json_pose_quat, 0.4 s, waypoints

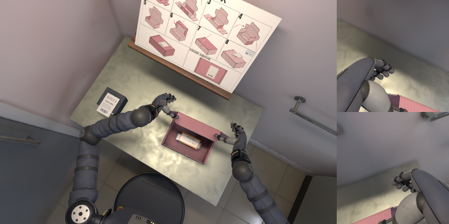R 601 -166 258, 28 68 -68, 79 -56 -23, 80, tips 15 -1 125, 21 94 126, 4 94 126, -13 95 122, -28 95 107. L 609 80 257, 15 -70 -70, -80 -50 32, 79, tips 15 0 124, 21 -94 125, 4 -94 125, -12 -95 122, -28 -96 107. Base. Camera 381 16 1231, 20 8 -98, 40 -92 0
{"right": {"position": [0.601, -0.166, 0.258], "rotation": [0.274, -0.834, -0.378, -0.295], "gripper": 0.080, "thumb": [0.015, -0.001, 0.125], "index": [0.021, 0.094, 0.126], "middle": [0.004, 0.094, 0.126], "ring": [-0.013, 0.095, 0.122], "little": [-0.028, 0.095, 0.107]}, "left": {"position": [0.609, 0.080, 0.257], "rotation": [0.306, 0.833, -0.396, 0.236], "gripper": 0.079, "thumb": [0.015, 0.000, 0.124], "index": [0.021, -0.094, 0.125], "middle": [0.004, -0.094, 0.125], "ring": [-0.012, -0.095, 0.122], "little": [-0.028, -0.096, 0.107]}, "base": [0.000, 0.000, 0.000]}

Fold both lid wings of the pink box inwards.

{"right": {"ring": [-0.013, 0.095, 0.121]}, "left": {"position": [0.612, 0.078, 0.252], "rotation": [0.314, 0.835, -0.385, 0.237], "index": [0.021, -0.093, 0.125], "little": [-0.028, -0.095, 0.107]}}
